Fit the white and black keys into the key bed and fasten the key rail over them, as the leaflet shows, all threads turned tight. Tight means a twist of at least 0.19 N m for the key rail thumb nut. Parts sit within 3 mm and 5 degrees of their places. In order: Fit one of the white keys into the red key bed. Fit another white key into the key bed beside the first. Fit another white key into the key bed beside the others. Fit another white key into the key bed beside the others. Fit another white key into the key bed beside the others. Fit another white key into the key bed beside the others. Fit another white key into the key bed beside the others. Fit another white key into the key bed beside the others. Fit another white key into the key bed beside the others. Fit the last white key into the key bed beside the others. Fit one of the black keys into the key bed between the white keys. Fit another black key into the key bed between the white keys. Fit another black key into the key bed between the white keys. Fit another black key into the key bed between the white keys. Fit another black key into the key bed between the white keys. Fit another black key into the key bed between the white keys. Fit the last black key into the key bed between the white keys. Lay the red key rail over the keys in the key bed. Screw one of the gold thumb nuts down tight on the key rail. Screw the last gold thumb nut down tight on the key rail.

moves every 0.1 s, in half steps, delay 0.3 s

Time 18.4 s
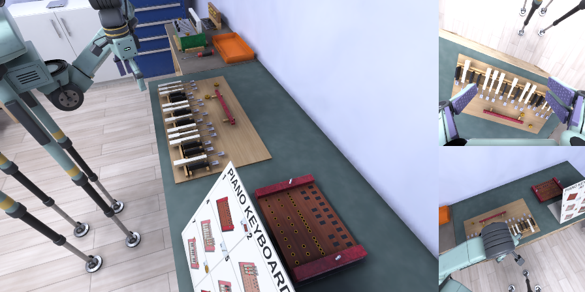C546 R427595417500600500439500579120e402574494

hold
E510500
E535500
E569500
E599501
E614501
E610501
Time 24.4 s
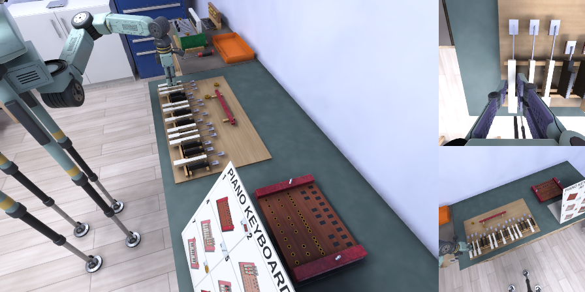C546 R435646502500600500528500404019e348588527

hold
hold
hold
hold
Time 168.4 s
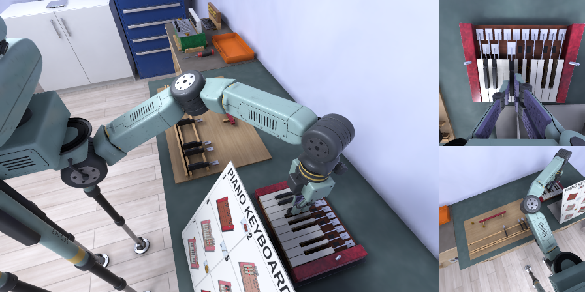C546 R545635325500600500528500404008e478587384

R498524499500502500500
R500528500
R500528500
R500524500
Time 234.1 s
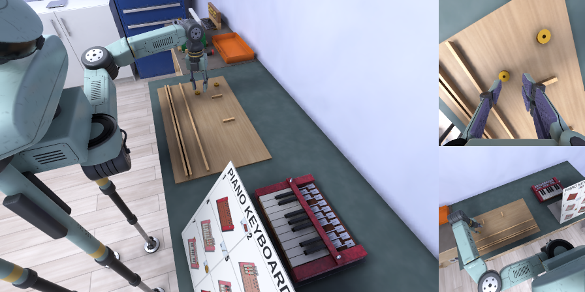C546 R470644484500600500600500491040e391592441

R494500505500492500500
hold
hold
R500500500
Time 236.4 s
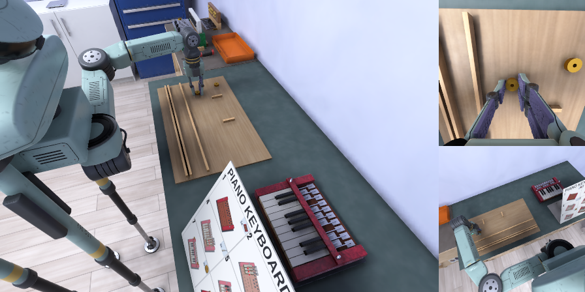C546 R467651486500600500596500529023e389593441

R500496500
R500480500
R500460500
R500430500
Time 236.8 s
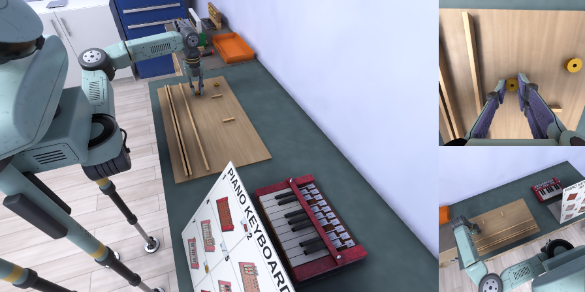C546 R467651486500600500596500529023e389593441

R504410495
R519414470
R536440440499500502500e515486498
R549468416499498502500e515506506
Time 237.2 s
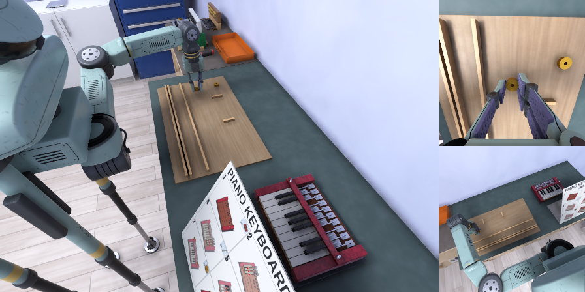C546 R467644486500600500596500529022e389589440

R554490407e517504507
R558500402498496499500e520492502
R559500403498496499500e528494504
R560502401498494499500e536512513
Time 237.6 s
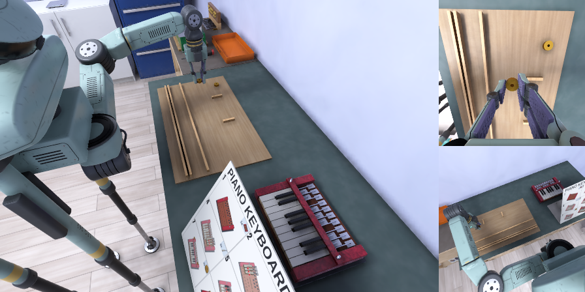C546 R473630476500600501596500529022e392585439

R558500402e542514514
R558500402500496500500
R558500400500496500500
R557500404498496499500
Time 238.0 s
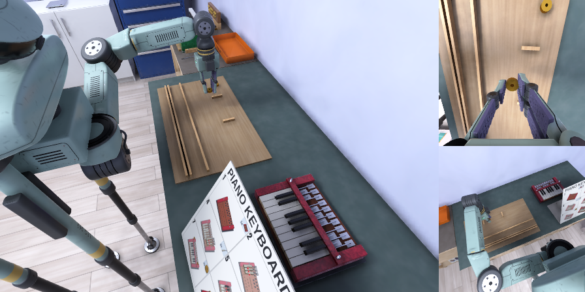C546 R485630455500600500595500532022e398585440

R558500402498496499500
R557500404498496499500e568500501
R558500402498496499500e578516504
R560500401498496499500e582510497
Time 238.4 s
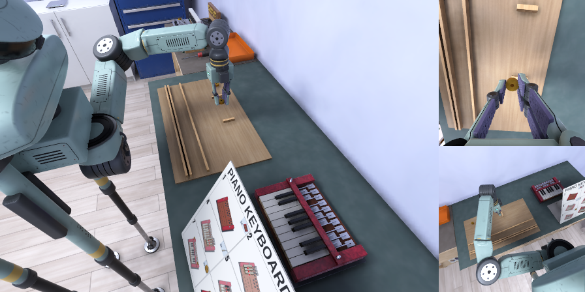C546 R497630435500600500594500535022e408583440

R558500402500496500500e582490484
R558500402501494498500e579482477
R558500402e583488474
R559500405498496499500e592512477
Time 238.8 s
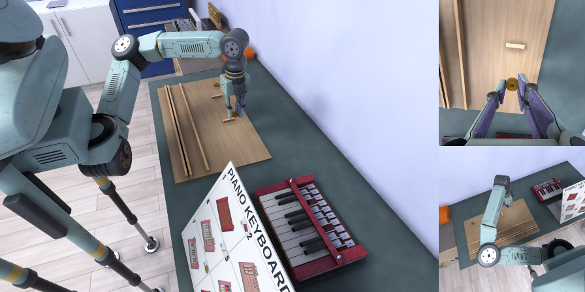C546 R509630415499600500593501538022e424583440

R559498405498496499500e594516471
R558500400500496500500e590504462
R558500400501496498500e585492452
R558500402e580492446
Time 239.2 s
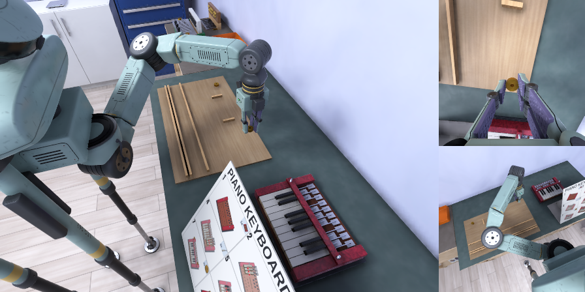C546 R521630394499600500591500541022e442581435

R558500402
R557500404
R553500411
R544504427
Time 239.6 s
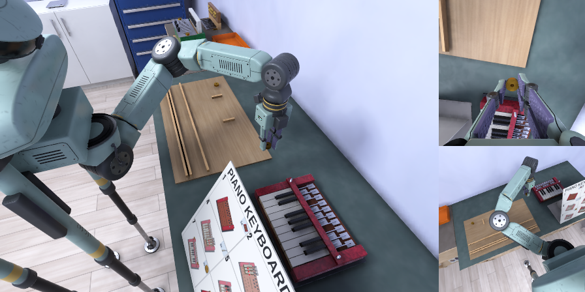C546 R533630374499600500590500543022e460581425

R532510447
R520514468
R511516484
R506514493
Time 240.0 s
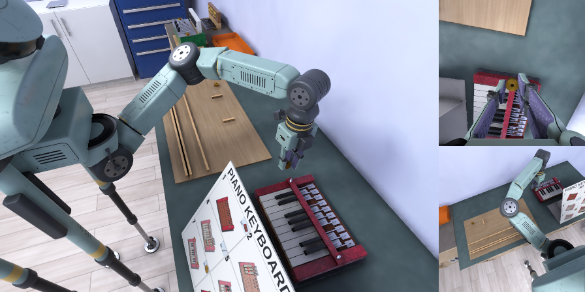C546 R544630355499600500590500543022e475580412

R501510498
R500506500
R500504500
hold
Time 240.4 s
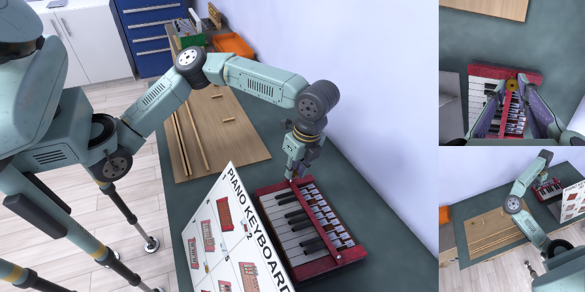C546 R547633351500600500590500543022e478582409

hold
hold
R499508502500498500500
R498514501
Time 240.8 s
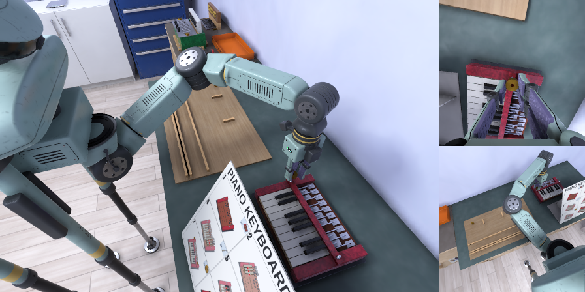C546 R547634351500600500590500543022e479582409

R498518499
R500518500
R502516501
R499514502
R500508500
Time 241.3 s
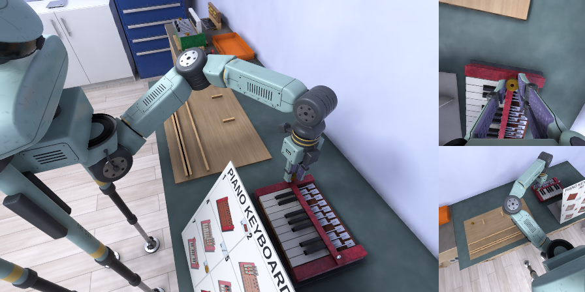C546 R547637351500600500590500544022e479583409

hold
R499502502
hold
R499502502500500500505
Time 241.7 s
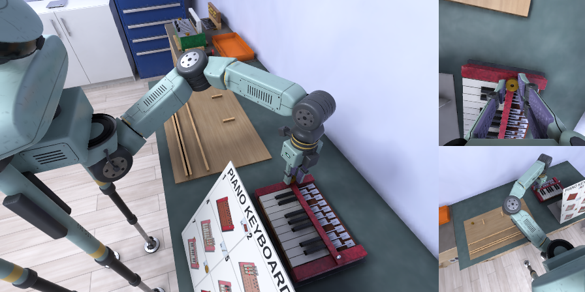C546 R547639350500600500590500544022e479584410

hold
R499502502502508501500
R499502502502546501500
R499502502500588500500
R499502502500610500500e510534509
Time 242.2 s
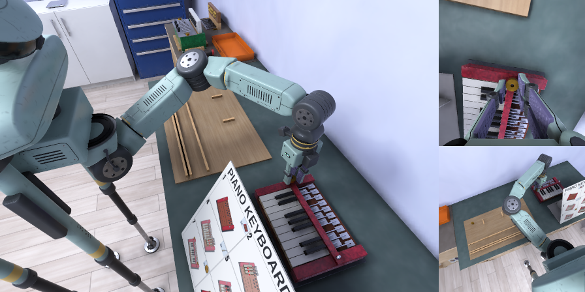C546 R547639350500600499590500544023e479584410

R499502502500616500500
R499502502500618500500
R499502502500616500500
R499502502500614500500
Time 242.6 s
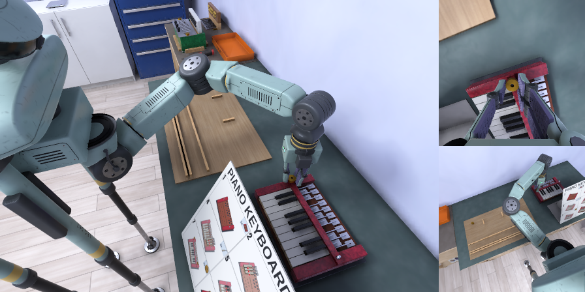C546 R547639350500600500599500484023e480588411

R499502502500614500500
R499502502500616500500
R500502500500616500500
R502502501500618500500
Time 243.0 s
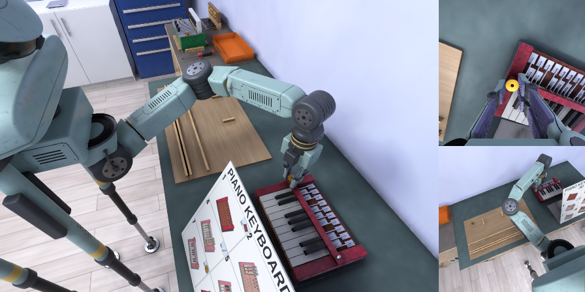C546 R547639351500600500555500416023e482593412

R502502501500616500500e501498498
R500502500500616500500
R500502500500618500500
R500502500500618500500e500500500
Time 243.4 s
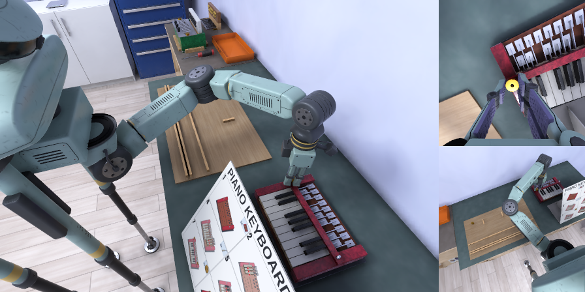C546 R547639351500600500476500403023e483597412

R500502500500616500500e498490499
R500502500500614500500
R500502500500616500500
R500502500500614500500e501498498
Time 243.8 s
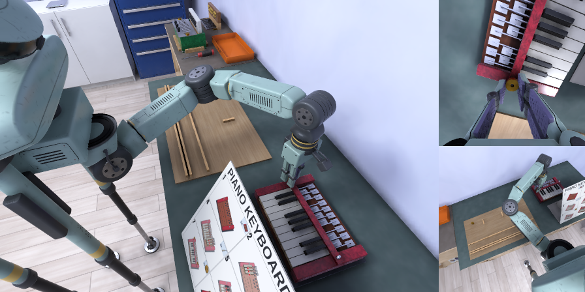C546 R547639351500600500412500453023e483597412

R500502500500616500500e496488499
R498502499500616500500
R498502499500618500500
R498502499500618500500e502502499
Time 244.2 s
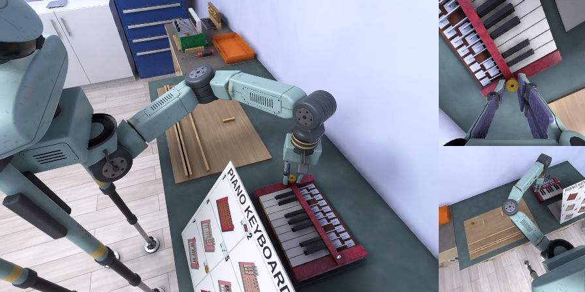C546 R547639351500600500405500532023e483597412

R498502499500616500500e498490499
R498502499500614500500
R498502499500618500500
R498502499500618500500
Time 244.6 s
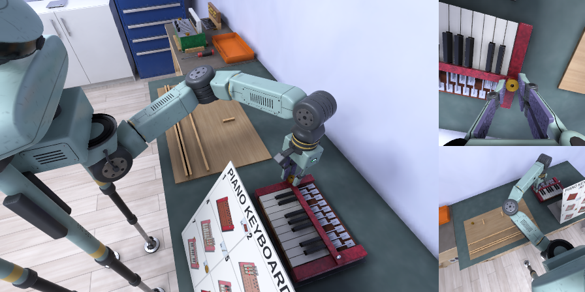C546 R547639351500600500460500592023e483597411

R498502501500610500500
R498502501500570500500
hold
hold
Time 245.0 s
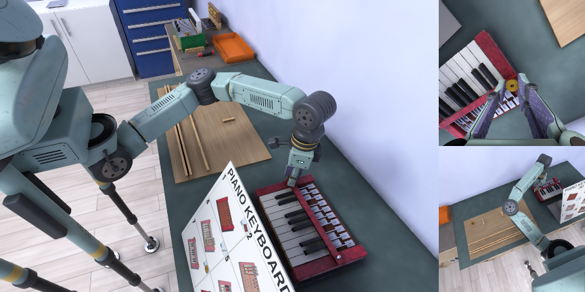C546 R547640350500600500541500591023e484599412

R499502502502500501500
hold
hold
R499502502500500500510
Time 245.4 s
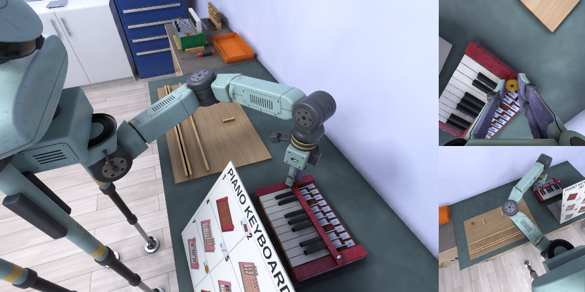C546 R547640350500600500559500581023e484600412

R499502502500500500509
hold
hold
hold
hold
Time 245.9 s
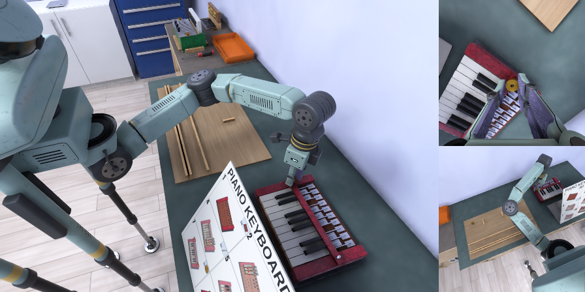C546 R547640350500600500560500580023e484600412

R500500500500498500500
hold
R501500498500492500500
R501500498500456500500
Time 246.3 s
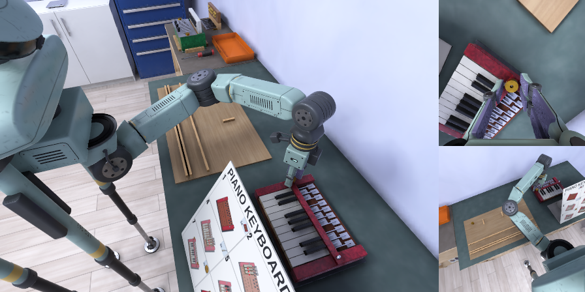C546 R547640351500600500559500580032e484600412

R500500500500416500500
R499498502500394500500
R500500500500392500500
R502500501500390500500
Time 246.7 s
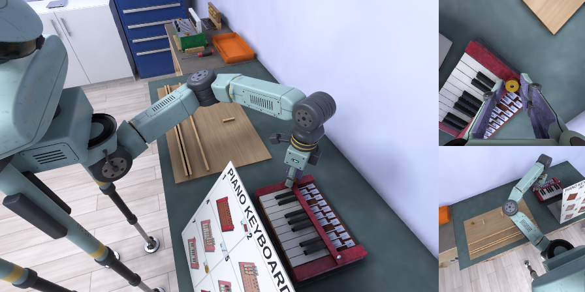C546 R547640350500600500549500587032e484600412

R500500500500392500500
R499500502500392500500
R500500500500392500500
R500500500500390500500
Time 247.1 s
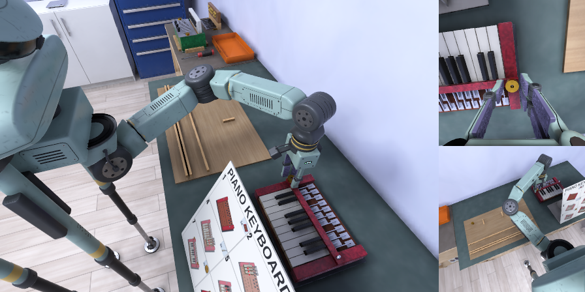C546 R547640351500600500475500597032e483596411

R500500500500392500500
R499498502500392500500
R499500502500392500500
R500500500501392498500
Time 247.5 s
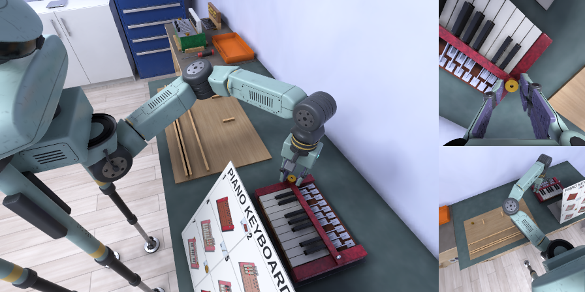C546 R547640351500600500414499551032e482592411

R500500500501392498500e496492501
R500498500498392499500
R500500500498390499500e496492499
R500500500500390500500e499504502
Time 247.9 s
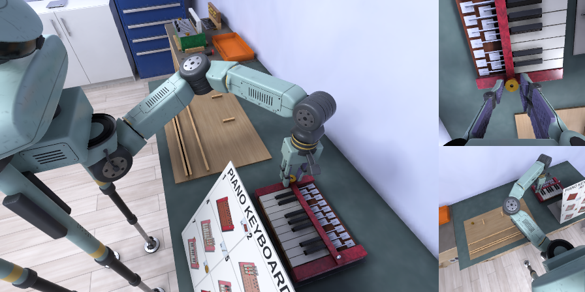C546 R547640351500600500403500476032e480587410

R498500499500392500500
R500502500500392500500e500498500
R498500499500390500500e502506501
R498500499500390500500
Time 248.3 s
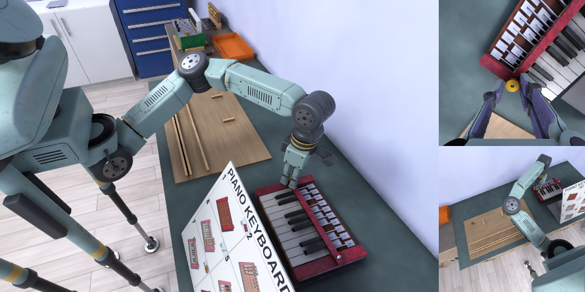C546 R547640351500600500448500414032e479586411

R500500500500392500500e498496499
R500498500500392500500e504506501
R500502500500390500500
R500502500500390500500e499494498
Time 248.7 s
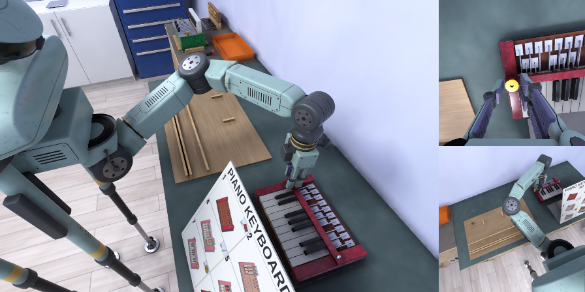C546 R547640351500600500524500403032e479587411

R500498500500392500500e502504499
R501500498500392500500
R501500498500392500500
R501498498500392500500
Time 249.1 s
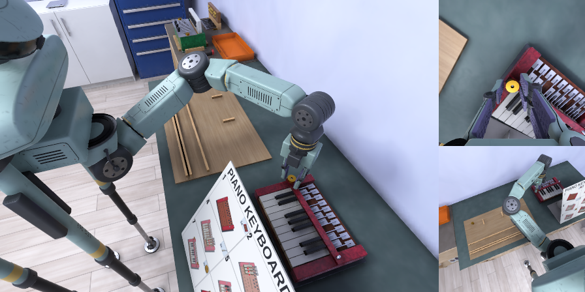C546 R547640351500600500585500448032e479586410

R500498500500396500500
R499502502500434500500e496490499
R500500500
hold
